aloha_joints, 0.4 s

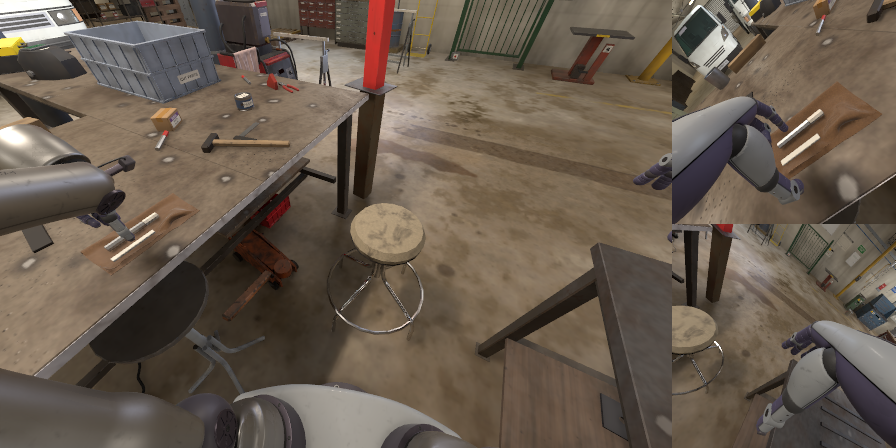R joints -14 -14 96 -40 71 34, 353 -402 279, 0 0 -100, 93 -37 0, 106, tips 16 -12 136, 28 115 137, 6 116 138, -18 116 134. L joints 23 -6 120 -62 45 78, 337 553 95, -2 -2 -100, -43 -90 3, 47, tips 14 -4 135, 27 -97 137, 6 -36 97, -11 -31 87. Camera 48 11 503, 67 10 -74, 15 -99 0
[0.393, -0.111, 2.100, -1.089, 0.777, 1.361, 0.44, 0.014, -0.004, 0.135, 0.027, -0.097, 0.137, 0.006, -0.036, 0.097, -0.011, -0.031, 0.087, -0.245, -0.246, 1.679, -0.695, 1.237, 0.585, 1.00, 0.016, -0.012, 0.136, 0.028, 0.115, 0.137, 0.006, 0.116, 0.138, -0.018, 0.116, 0.134]

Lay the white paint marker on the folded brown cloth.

[0.227, -0.286, 2.104, -0.894, 0.935, 1.103, 0.67, 0.016, 0.012, 0.136, 0.028, -0.114, 0.138, 0.005, -0.036, 0.098, -0.011, -0.031, 0.088, -0.244, -0.247, 1.679, -0.694, 1.236, 0.585, 1.00, 0.016, -0.012, 0.136, 0.028, 0.115, 0.137, 0.005, 0.116, 0.138, -0.018, 0.116, 0.134]
